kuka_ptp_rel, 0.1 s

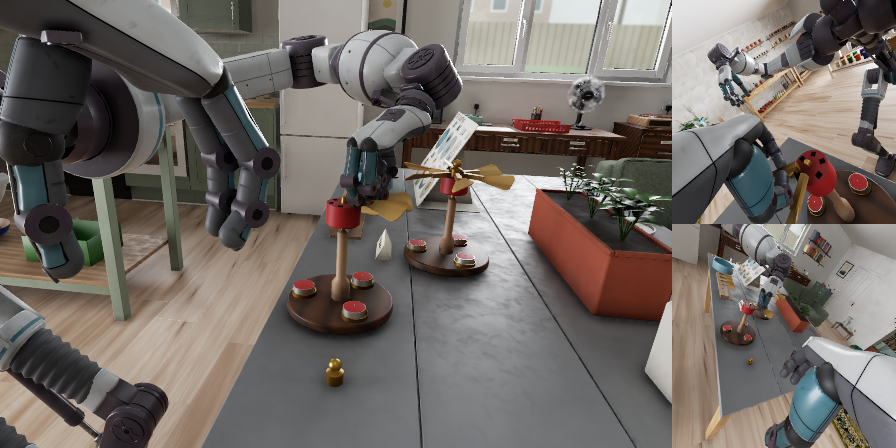R joints 141 91 -72 130 113 -77 -1, 498 -342 303, 0 0 -100, 71 71 0, 80, tips 21 8 153, 34 108 155, 9 108 155. L joints -35 132 75 105 149 -67 -74, 615 67 201, -9 -18 -98, 46 86 -20, 0, tips 24 -45 132, 27 -70 135, 9 -56 78. Torso joints 285. Base. Camera 645 -587 406, -11 93 -34, 99 13 3

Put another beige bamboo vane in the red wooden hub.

R: PTP_REL {A1 0.00, A2 0.09, A3 -0.01, A4 -0.01, A5 0.05, A6 0.01, A7 -0.09}
R: GRIP(80.3)
L: PTP_REL {A1 -0.13, A2 0.00, A3 -0.11, A4 0.09, A5 -0.13, A6 0.18, A7 -0.08}
